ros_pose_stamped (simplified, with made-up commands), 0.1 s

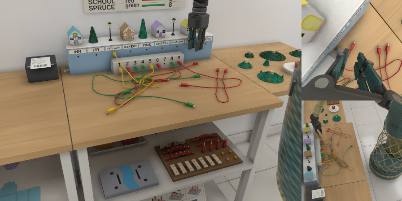R 598 -697 903, -1 0 -100, -96 27 1, 26. Camera 226 452 1299, 40 -76 -51, -88 -48 2
pose: {position: {x: 0.5981, y: -0.6971, z: 0.9030}, orientation: {x: 0.604, y: -0.797, z: -0.004, w: 0.002}}
gripper: {position: 0.0260}

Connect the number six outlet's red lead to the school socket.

pose: {position: {x: 0.5989, y: -0.6968, z: 0.8943}, orientation: {x: 0.607, y: -0.794, z: -0.004, w: 0.002}}
